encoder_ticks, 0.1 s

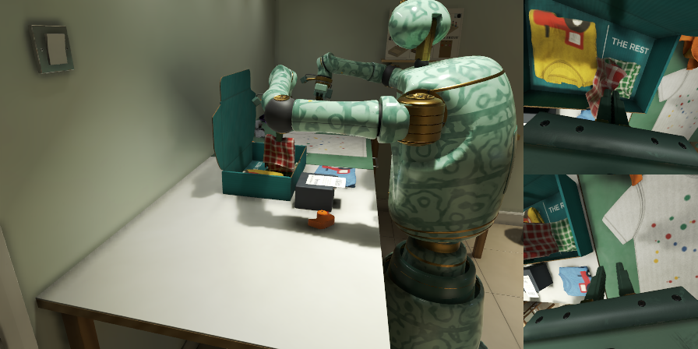R joints 111 69 -85 108 136 -102 60, 507 -305 959, 11 28 -95, 21 -94 -25, 20. L joints 102 14 -79 88 -130 107 51, 550 -16 931, 12 -19 -98, 18 -96 21, 2. Torso joints 210. Base. Camera 91 1106 1266, 40 -84 -37, -91 -42 0
3309,2827,1081,3273,3594,886,2736,20,3212,2202,1153,3047,569,3268,2624,2,210,0,0,2048

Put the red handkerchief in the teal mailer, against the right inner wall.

3309,2827,1081,3273,3594,886,2736,20,3206,2212,1157,3058,564,3272,2619,0,210,0,0,2048
